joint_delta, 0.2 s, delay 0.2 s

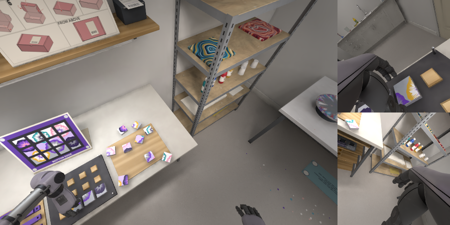R joints -50 14 133 0 -47 0, 213 -318 182, 0 -16 -99, 98 18 -3, 96, tips 15 -12 123, 26 105 124, 5 106 125, -16 106 122, -40 102 103. L joints -30 49 88 75 -87 -142, 111 503 71, 1 0 -100, 68 74 1, 63, tips 15 -7 124, 24 -86 126, 5 -86 126, -11 -41 63, -27 -39 56. Torso joints 787. Base. Camera 228 14 956, 52 11 -85, 21 -98 0

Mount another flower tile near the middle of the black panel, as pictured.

R500500500499500500500t500500500r500500500 L575490511589565765501t500501500i500499500m500500500r500501503l500501503 B500500500
